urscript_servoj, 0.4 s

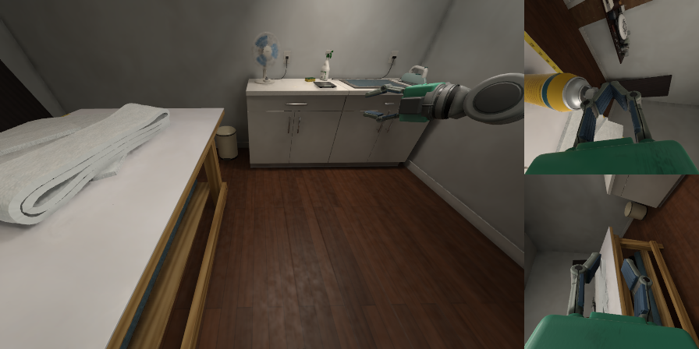R joints 155 46 17 115 -42 12 -105, 610 -294 236, 84 48 -26, -22 -13 -97, 36. L joints 133 49 -82 46 -98 22 45, 257 1111 242, 25 88 -41, 12 39 91, 0. Torso joints 217. Base. Camera 128 -1 374, 79 -1 -61, -1 -100 0
servoj([2.7124, 0.8093, 0.2990, 2.0099, -0.7267, 0.2173, -1.8261]) # right
rq_move(176) # right
servoj([2.3194, 0.8607, -1.4389, 0.8001, -1.7108, 0.3917, 0.7855]) # left
rq_move(255) # left
set_torso([0.217])
set_base([0.000, 0.000, 0.0000])

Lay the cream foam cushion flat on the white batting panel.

servoj([2.7134, 0.8188, 0.2974, 2.0123, -0.7315, 0.2165, -1.8286]) # right
servoj([2.5076, 0.6941, -1.4357, 1.0659, -1.6902, 0.3749, 0.5554]) # left
set_torso([0.218])
